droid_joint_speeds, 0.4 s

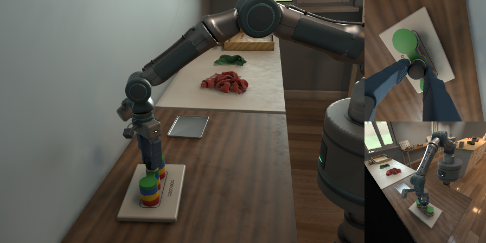R joints -22 62 63 0 55 142, 690 266 124, 0 0 -100, 87 -49 0, 36. Torso joints 272. Base. Camera 233 1086 725, 33 -83 -45, -94 -35 -6

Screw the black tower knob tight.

[0.01, -0.05, 0.10, 0.00, -0.07, 0.80, 0.73, 0.000, 0.000, 0.000, 0.000]
